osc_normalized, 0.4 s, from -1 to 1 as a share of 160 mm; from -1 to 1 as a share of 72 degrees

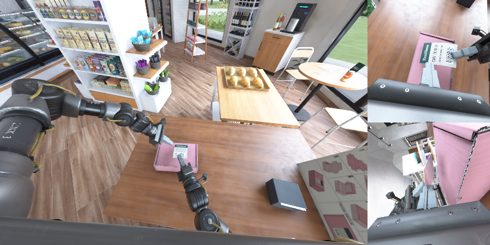R 433 43 133, 90 42 -9, -10 0 -99, 0. L 507 102 155, 0 -64 -77, -100 0 0, 0. Base. Camera 129 4 734, 68 4 -73, 6 -100 0

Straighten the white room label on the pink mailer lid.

[0.009, 0.032, -0.128, -0.002, 0.034, 0.000, 1.00, 0.067, -0.209, -0.127, 0.000, 0.000, -0.014, 1.00, 0.000, 0.000, 0.000]
